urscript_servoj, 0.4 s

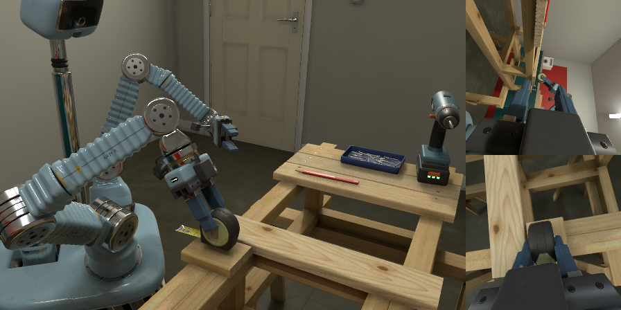R joints -46 -46 -27 109 -69 96 46, 273 -524 862, 39 -39 -84, -70 -71 0, 38. L joints -5 15 -1 120 82 70 -44, 453 1 820, 9 -100 1, 0 1 100, 44. Torso joints 254. Camera 104 -1249 1303, 25 89 -38, 96 -26 2
servoj([-0.8040, -0.8032, -0.4703, 1.8951, -1.1986, 1.6730, 0.7992]) # right
rq_move(152) # right
servoj([-0.0823, 0.2541, -0.0223, 2.1002, 1.4342, 1.2266, -0.7679]) # left
rq_move(136) # left
set_torso([0.254])

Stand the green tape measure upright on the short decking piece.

servoj([-0.7935, -0.8318, -0.4828, 1.9272, -1.2065, 1.6538, 0.7900]) # right
rq_move(200) # right
